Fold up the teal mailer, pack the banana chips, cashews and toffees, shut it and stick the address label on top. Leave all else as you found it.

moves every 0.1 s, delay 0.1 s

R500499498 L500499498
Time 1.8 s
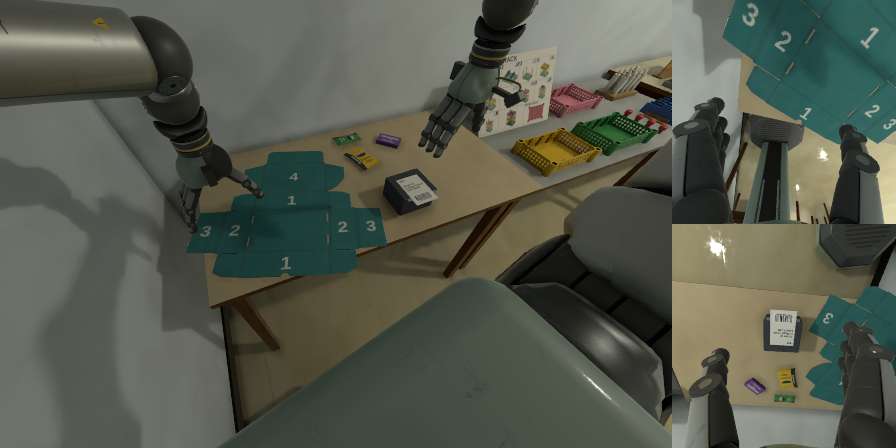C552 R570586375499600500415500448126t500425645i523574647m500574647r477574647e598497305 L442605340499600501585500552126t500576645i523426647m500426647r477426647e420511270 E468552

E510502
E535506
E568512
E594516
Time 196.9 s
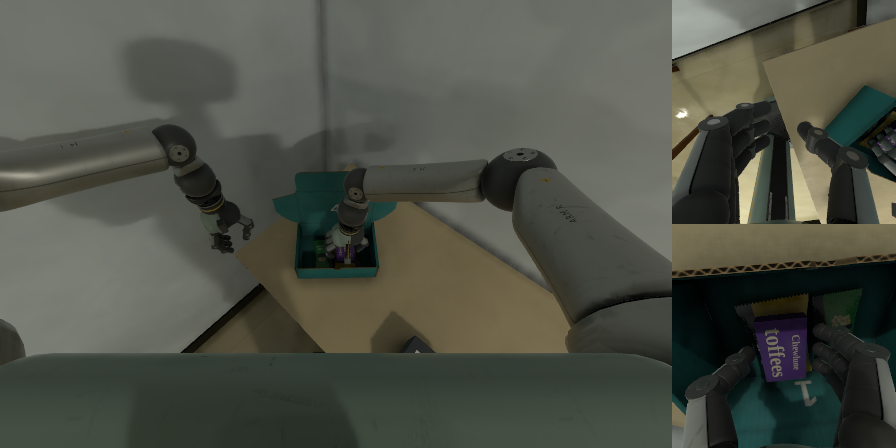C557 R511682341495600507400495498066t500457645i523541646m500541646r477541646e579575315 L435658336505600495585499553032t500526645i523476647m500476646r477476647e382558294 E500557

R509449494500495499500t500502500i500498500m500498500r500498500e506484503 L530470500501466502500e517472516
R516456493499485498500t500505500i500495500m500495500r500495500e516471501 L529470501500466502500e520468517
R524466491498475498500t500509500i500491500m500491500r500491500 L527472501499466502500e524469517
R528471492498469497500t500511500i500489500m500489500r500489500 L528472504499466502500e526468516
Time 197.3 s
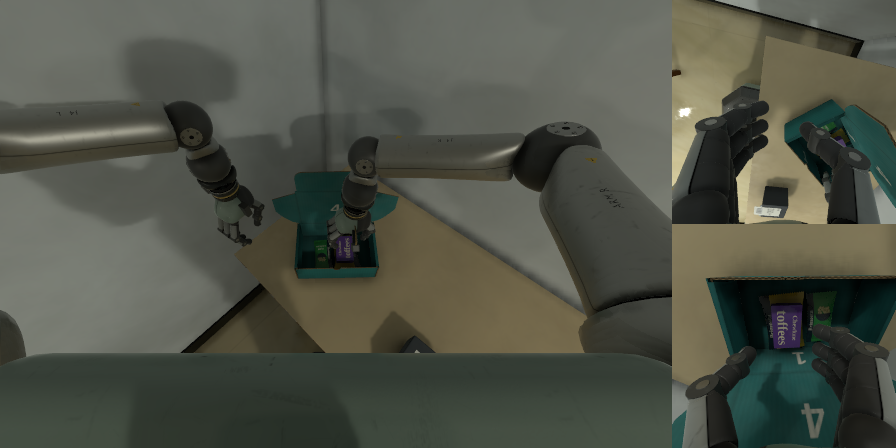C557 R514664339495600506401496487064t500459645i523539646m500540646r477540646e584567316 L446646337503600498554500584036t500528645i523474647m500474646r477474647e387549300 E500557

R529475491498467496500t500503499i500499500m500499500r500499500e516466497 L529472508497467502500t500498500i500502500m500501500r500502500e527474516
R528477493498468497500t500511497i500495499m500495499r500495499e514464496 L524477516493474499500i500501500e528487516
R527476495498468497500t500502500i500498500m500498500r500498500 L520485525489481496500t500494499i500503499m500503500r500504499e527495516
R525477498499468497500t500504500i500496500m500495500r500495500 L513493532486488494500t500499500i500501500m500502500r500501500e532500518
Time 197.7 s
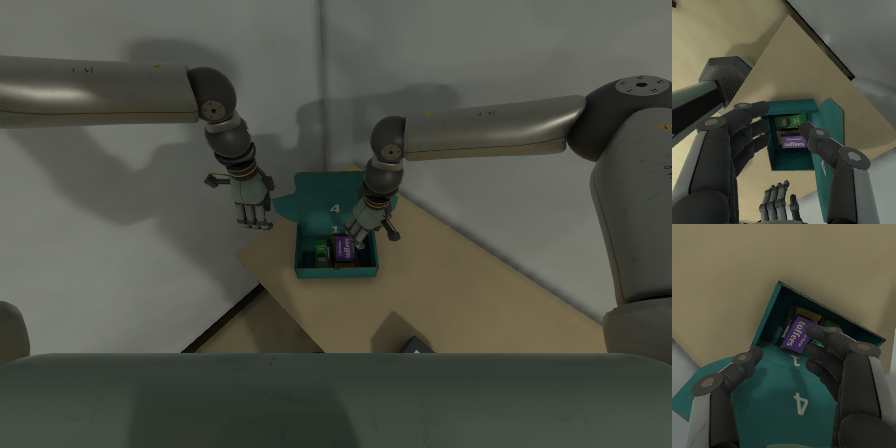C557 R526653336498600502418499443048t500467644i523532646m500533646r477533646e592552314 L457635341503600495510505599035t500527645i523475647m500474646r477475647e398538306 E500557

R524478501499468498500t500502501i500496500m500496500r500496500 L509499535484495492500t500496499i500503500r500503499e539503520
R522478503499469499500t500501500i500500501m500499500r500499500 L507504533485498491500t500500501i500501500r500501500e546507521
R521478505499470500500t500507499i500497500m500497500r500497500 L505509531487499491500t500496500i500504500m500504500r500504500e556512521
R519479511498470502500t500501500i500499500m500498500r500498500 L503516521492500494500i500505500r500504500e546517516
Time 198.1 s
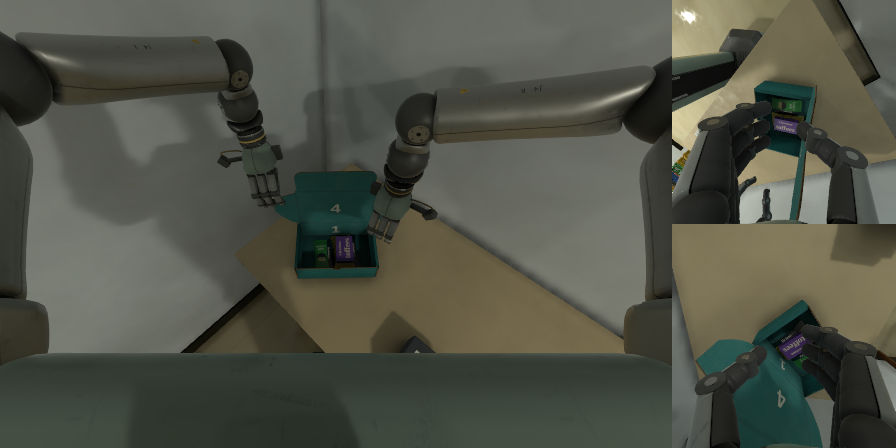C557 R538641336500600500459500409040t500471644i523529647m500528646r477528646e601540308 L462635356517594470501530595030t500524645i523477646m500476646r477478646e421540316 E500557

R517481517496470503500m500499500r500499500 L502523509497500497500t500495500m500504500r500504500e527520509
R511485522493475505500t500507498i500495499m500496499r500496499 L500529501t500496500i500505500m500504500r500504500
R504490525490483506500t500499500i500500501m500500501r500500501 L499529498t500496500i500504500m500504500r500504500
R498495530487490507500t500501501i500497501m500498501r500498501 L498520498t500496500i500505500m500504500r500504500
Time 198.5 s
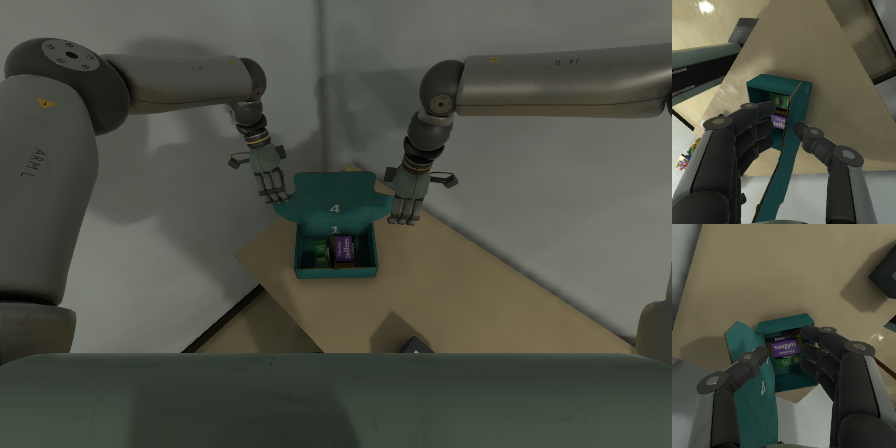C557 R544635345495599491498491400033t500475644i523526646m500525646r477525646e600537308 L463646361521591465502536593020t500519645i523483646m500481646r477482646e427548319 E500557

R494500533485494508500t500504500i500498500m500498500r500498500e453501520 Lt500496500i500505500m500504500r500504500
R494505531486497507500t500498501i500499500m500499500r500499500e444501520 Lt500496500i500505500m500504500r500504500
R495507528489498506500t500501501i500496500m500496500r500497500e439512519 Lt500496500i500505500m500504500r500504500
R496511522491499505500t500503501i500495500m500495500r500495500e442522516 Lt500496500i500505500m500504500r500505500
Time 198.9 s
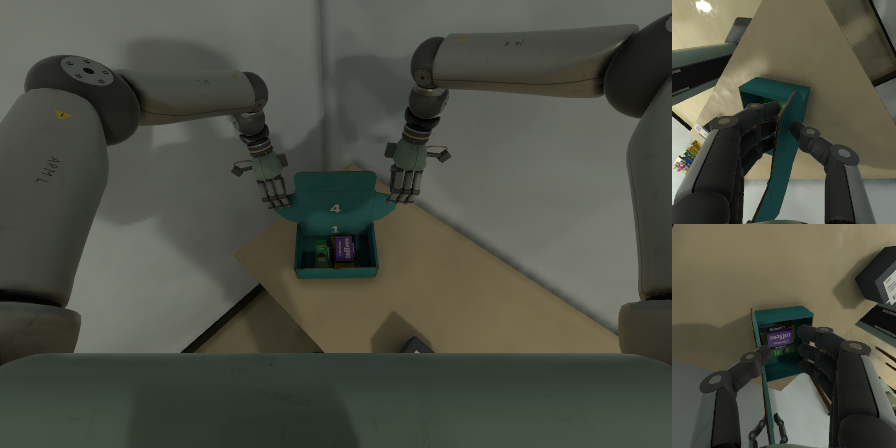C557 R542635358485594470508471405031t500476644i523524647m500524647r477524647e579538316 L463649361521591465502535594011t500515645i523488647m500486646r477487646e427549318 E500557

R497518512495500503500i500495500m500495500e458526510 L500499498t500496500i500505500m500504500r500505500
R498525503t500505500i500494500m500495500r500495500 Lt500496500i500505500m500504500r500505500
R501529498500500501500t500502500i500499500m500499500r500499500 Lt500496500i500504500m500504500r500505500
R501526497t500509497i500495499m500495499r500496499 Lt500501500i500501500m500504500r500500499
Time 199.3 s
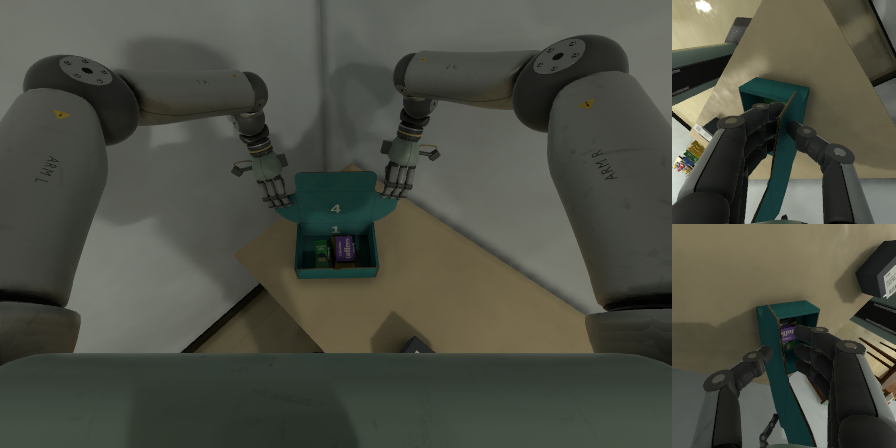C557 R541644363482591463511464407022t500479645i523518647m500519647r477519647e569548318 L463649361521591465502535594003t500511645i523493647m500490646r477492647e427549318 E500557

R501514498t500502500i500498500m500498500r500498500 Lt500501500m500504501r500499500
Rt500504500i500495500m500495500r500495500 Lt500495498i500503499m500501500r500504499
Rt500503501i500495500m500496500 Lt500485494i500508497m500505497r500509497
R500499497i500495500m500495500r500495500 Lt500478488i500512494m500509494r500513494
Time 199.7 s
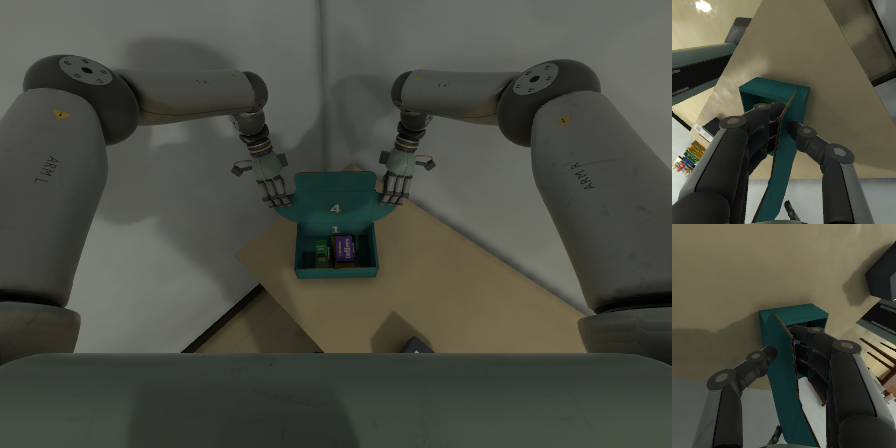C557 R541650363481591463511465407015t500483644i523515647m500516647r477517646e568551319 L463649361521591465502535594001t500512645i523494647m500493647r477492647e427549318 E500557

Rt500504500i500495500m500495500r500495500 Lt500476487i500513494m500511494r500513494
Rt500505500i500495500m500495500r500495500 Lr500514494
Rt500505500i500495500m500495500r500495500 Lt500478488i500513494
Rt500505500i500494500m500495500r500495500
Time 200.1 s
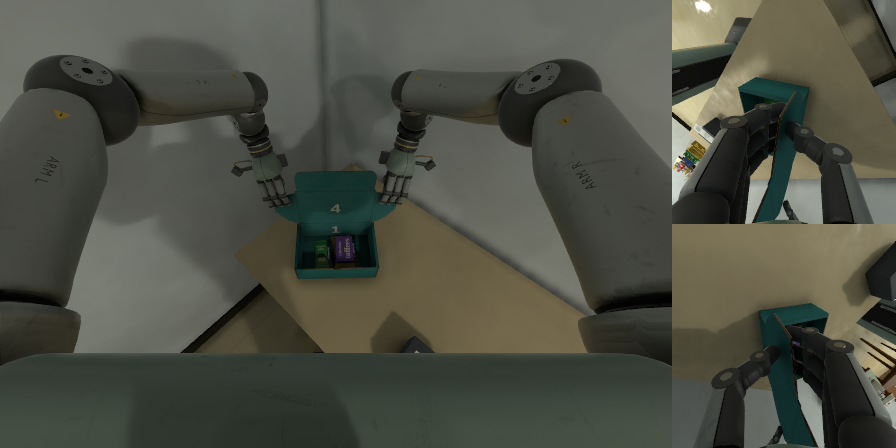C557 R541650363482591463511465407004t500488645i523509647m500510647r477510647e568551319 L463649361521591465502535594000t500509644i523495647m500493646r477493647e427549318 E500557

Rt500505500i500498500m500495500r500495500 Lr500513494
Rt500505498i500497499m500497499r500498499
Rt500514493i500492496m500493496r500494497
Rt500522487i500488494m500489494r500489494
Rt500522487i500487494m500488494r500488494
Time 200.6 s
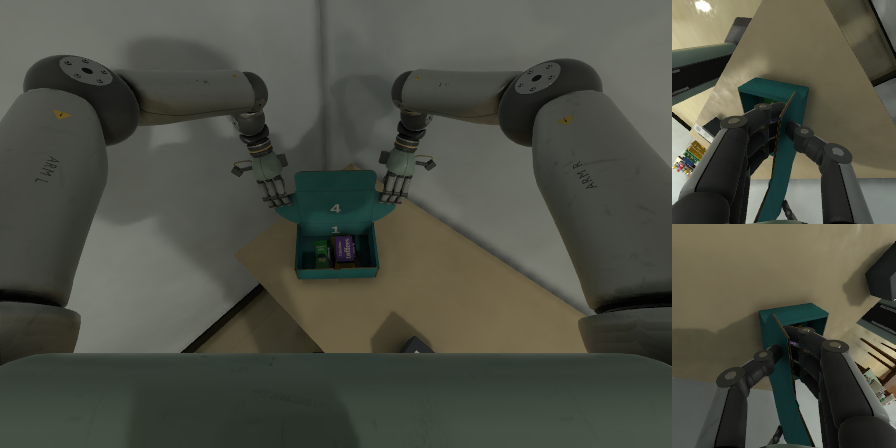C557 R541650363482591463511465407000t500491645i523507647m500507647r477507647e568551319 L463649361521591465502535594000t500509644i523495647m500493646r477493647e427549318 E500557

Rt500522487i500486493m500487494r500488494
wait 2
Ri500487494
hold
R500499497 L500499497
R500499496 L500499496
hold
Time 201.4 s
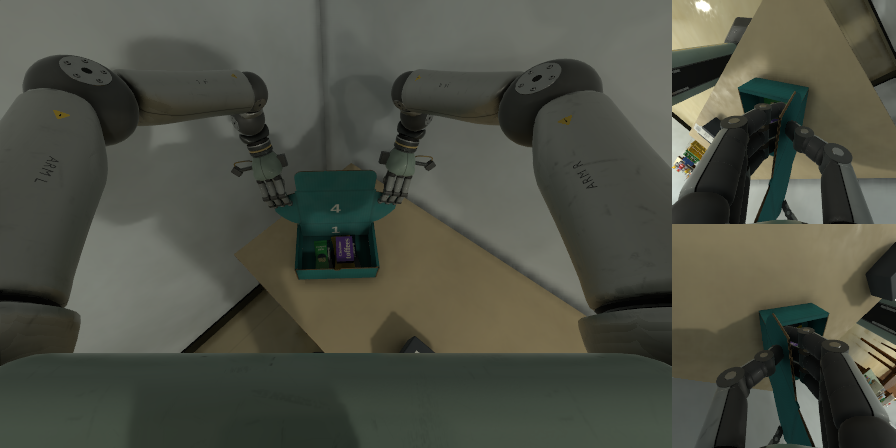C557 R541650363482591463511465407000t500492644i523506647m500507646r477507646e569551319 L463649360521591465502535594000t500509644i523495647m500493646r477493647e426549318 E500557

hold
R500499492501509500500 L500499493501491500500
R499499488502518500500 L501499489502482500500
R499499486503522501500 L502499487503479499500
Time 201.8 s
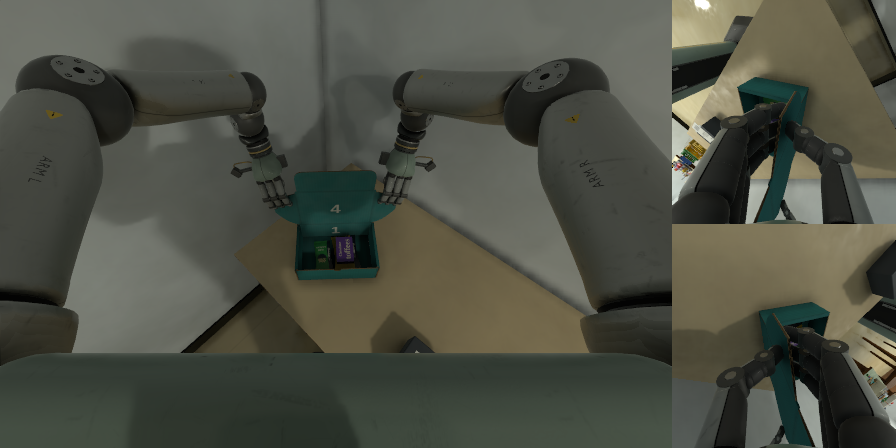C557 R541650362480591465506465406000t500492644i523506647m500507646r477507646e573550318 L463649359523592467497534594000t500509644i523495647m500493646r477493647e423549317 E500557

R498499487503522501500 L503499487503479499500
R498499488503522501500 L503499488503478499500t500479489r500515493
R497499489503522501500 L504499489503478499500
R496499489503522502500 L504499489503478499500
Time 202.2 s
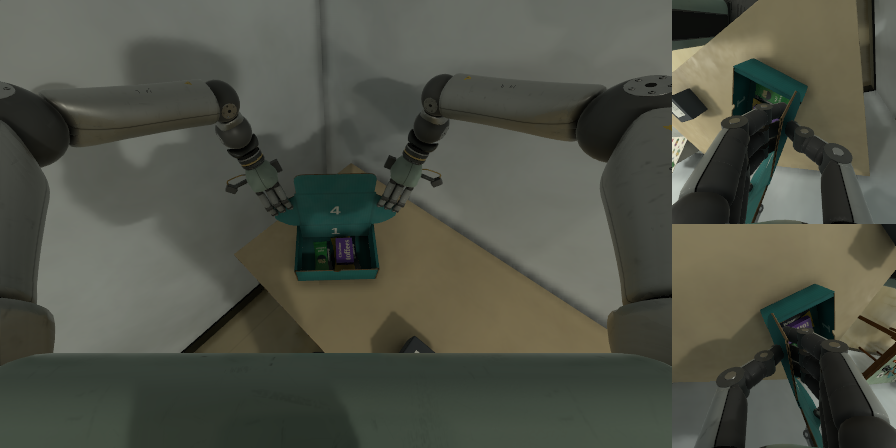C557 R541650358470593477475469408000t500492644i523505646m500507646r477508646e596553312 L463649355532593480468530590000t500509644i523496646m500494646r477493647e403553310 E500557

R496499488503522502500t500521488i500489495r500486494 L504499489503478498500
R496500488503522502500 L505500489504479497500
R495501488504522503500 L506501489504479497500
R494501488505522504500 L506502489504479496500e482508485
